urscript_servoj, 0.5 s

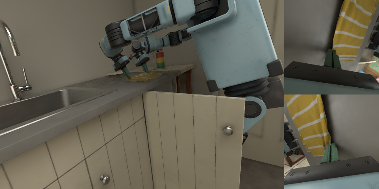R joints 96 17 -85 64 102 -98 -38, 504 -94 929, -42 12 -90, 90 -4 -43, 3. L joints 98 17 -87 60 104 -98 -47, 515 103 932, -43 -12 -90, -90 4 43, 2. Torso joints 469. Base. Camera -94 836 1064, 56 -78 -26, -83 -55 -12
servoj([1.6759, 0.3034, -1.4761, 1.1235, 1.7782, -1.7123, -0.6651]) # right
rq_move(249) # right
servoj([1.7101, 0.2897, -1.5245, 1.0493, 1.8203, -1.7133, -0.8118]) # left
rq_move(250) # left
set_torso([0.469])
set_base([0.000, 0.000, 0.0000])

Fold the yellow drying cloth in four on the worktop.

servoj([1.6775, 0.3036, -1.4748, 1.1216, 1.7788, -1.7150, -0.6661]) # right
rq_move(222) # right
servoj([1.7117, 0.2881, -1.5234, 1.0440, 1.8202, -1.7159, -0.8149]) # left
rq_move(221) # left
